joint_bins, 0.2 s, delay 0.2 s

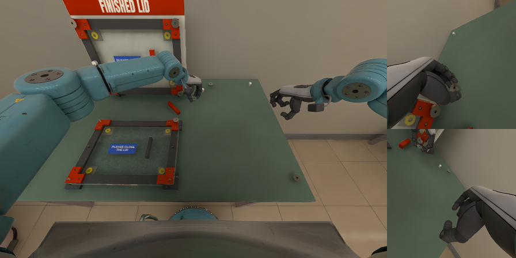R joints 62 74 -51 120 67 -63 26, 493 -318 139, 0 0 -100, 95 31 0, 19, tips 17 24 106, 17 71 108, 6 44 74. L joints 92 14 -93 67 74 -47 18, 633 -2 83, 1 0 -100, -76 65 -1, 18, tips 15 -31 124, 24 -64 125, 6 -63 125. Torso joints 258. Base. Head 0 55. Camera 160 -1 501, 57 0 -82, 0 -100 0

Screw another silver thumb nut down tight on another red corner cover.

128 128 128 128 128 128 128 50 128 128 128 128 128 128 128 128 128 127 154 129 157 113 119 151 7 128 128 128 128 128 128 128 128 128 128 128 128 128 128 128
